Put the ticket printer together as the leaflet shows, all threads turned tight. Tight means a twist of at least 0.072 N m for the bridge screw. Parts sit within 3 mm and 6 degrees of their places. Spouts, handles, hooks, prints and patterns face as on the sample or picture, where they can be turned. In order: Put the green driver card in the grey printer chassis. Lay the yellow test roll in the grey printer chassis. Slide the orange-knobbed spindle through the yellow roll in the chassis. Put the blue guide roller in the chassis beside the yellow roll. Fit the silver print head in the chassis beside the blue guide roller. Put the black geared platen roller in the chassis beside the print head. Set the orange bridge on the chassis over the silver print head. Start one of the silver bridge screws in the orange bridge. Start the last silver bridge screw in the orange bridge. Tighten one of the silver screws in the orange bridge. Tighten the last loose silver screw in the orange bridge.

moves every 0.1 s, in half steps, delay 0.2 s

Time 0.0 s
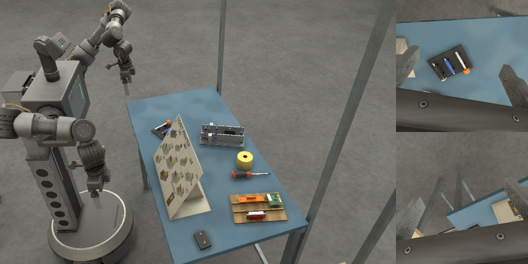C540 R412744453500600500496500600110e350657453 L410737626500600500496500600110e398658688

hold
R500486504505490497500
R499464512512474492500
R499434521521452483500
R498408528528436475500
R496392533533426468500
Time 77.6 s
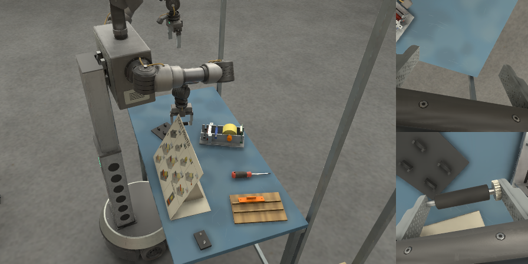C540 R482789616499600500600501498093e531693593 L469697676500600500458500591110e434618729

R553488503499600498500
R552488501500600500500
R555490502500600500500e516482456
R555494499500600500500e513486458
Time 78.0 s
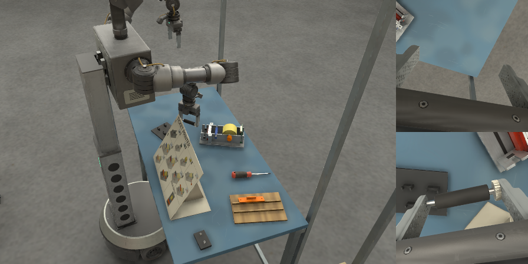C540 R492787616500600500577500436093e535690584 L469697677500600500458500591110e434618729

R558500500499600498500e514492457
R561512501502598499500e509510455
R561524501502590499500e508516458
R554536500500568500500e503528470
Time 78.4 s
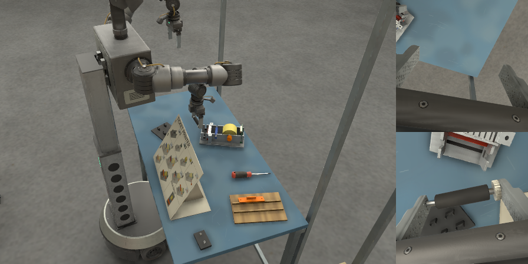C540 R503787616500600500522500402093e538688576 L469697677500600500458500591110e434618729

R542540499500540500500e500526482
R522530500500518500500e498522492
hold
hold
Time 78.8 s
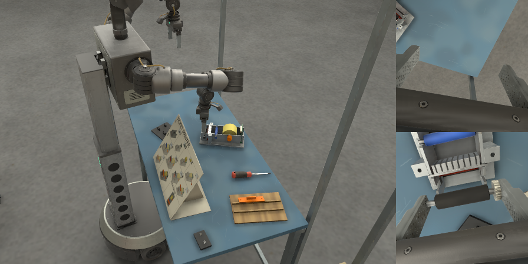C540 R511794616500600500489500401093e538693571 L469697676500600500458500591110e434618729

R500498500
R500498500500500500500
R501502502
R501506502
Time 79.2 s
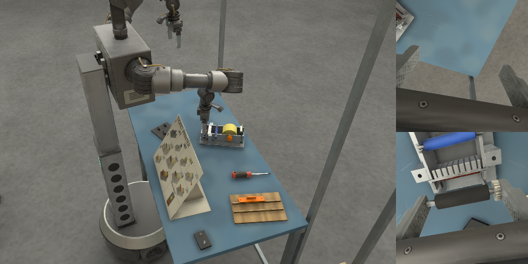C540 R511794616500600500488500401093e538693571 L469697677500600500458500591110e434618729

R499510503
R498512501
R498512501
R500512500
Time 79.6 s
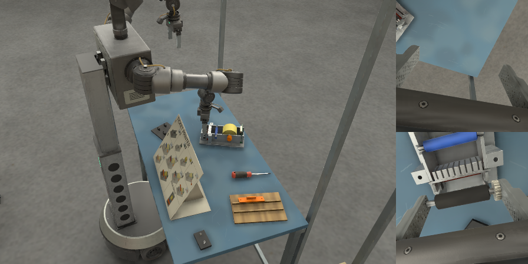C540 R511795616500600500488500401093e538694571 L469697677500600500458500591110e434618729

R500512500
R500512500
R500512500
R500512500
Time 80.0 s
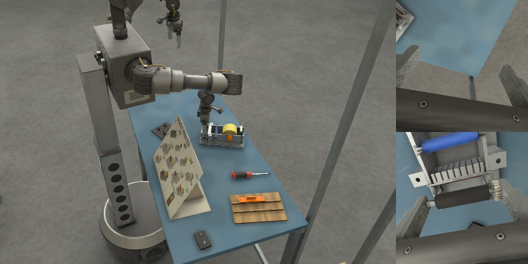C540 R511798616500600500488500401093e537696572 L469697677500600500458500591110e434618729

R500512500
R500512500
R499512498
R499512498
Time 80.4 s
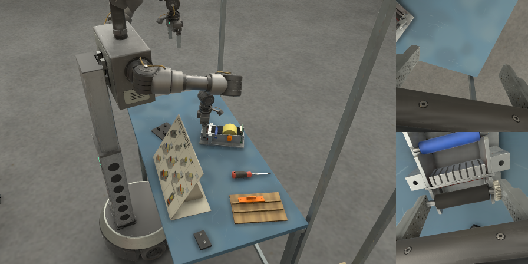C540 R511800616500600500488500401093e537698572 L469697677500600500458500591110e434618729

R500512500
R500512500
R500512500
R500510500
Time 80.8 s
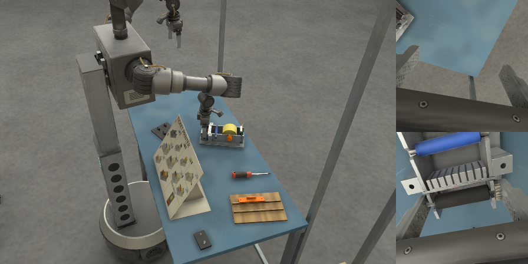C540 R511803616500600500488500401093e537700572 L469697677500600500458500591110e434618729

R500510500
R500512500
R500510500
R500506500
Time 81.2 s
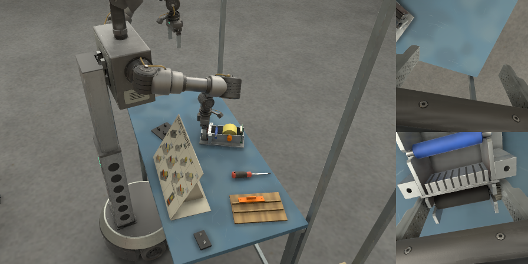C540 R511805616500600500488500401093e536702572 L469697677500600500458500591110e434618729

R500500500
hold
hold
hold
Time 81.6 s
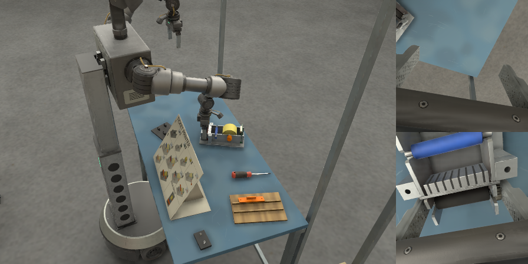C540 R511805616500600500488500401093e536702572 L469697677500600500458500591110e434618729

hold
hold
R500500500500500500511
hold
hold
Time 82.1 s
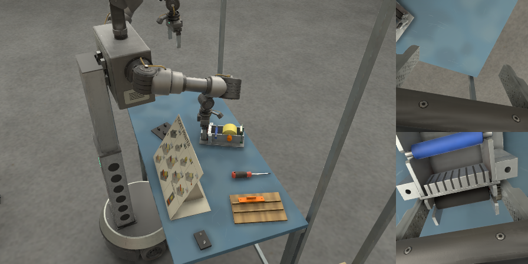C540 R511805616500600500488500401093e536702572 L469697677500600500458500591110e434618729

hold
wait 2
R499486498
R499462498
R505442488
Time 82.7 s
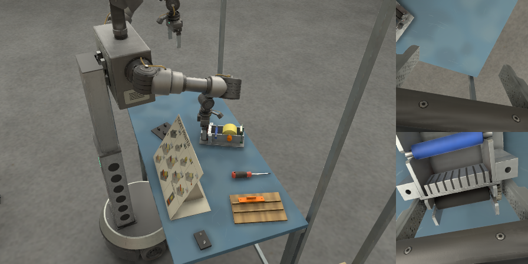C540 R511805616500600500488500401104e536701572 L469697677500600500458500591110e434618729

R515432468
R530436438496498500500
R545442406494496501500
R557454382491494500460e509448388
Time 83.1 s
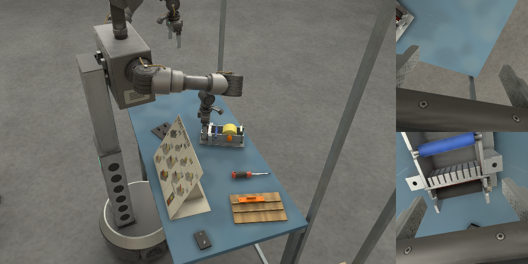C540 R513794613500600500488500401104e539692565 L469697677500600500458500591110e434618729

R562468369491492500460e501450381
R564480368488492499460e494460385
R564488365487492500460
R565494367485490501460
